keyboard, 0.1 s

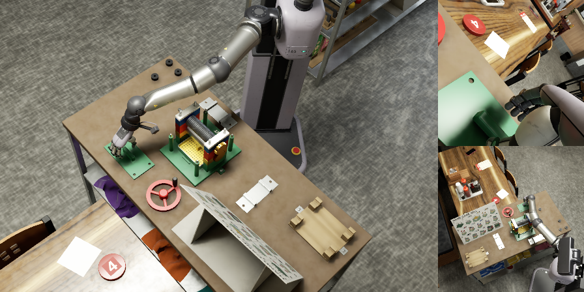R -233 1596 1004, 9 99 9, -73 13 -67, 44, tips 13 11 105, 18 67 106, 3 67 106, -11 68 102. Base. Camera 1646, 5 84 54, 100 -6 0

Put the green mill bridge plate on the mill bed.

> a1 f7
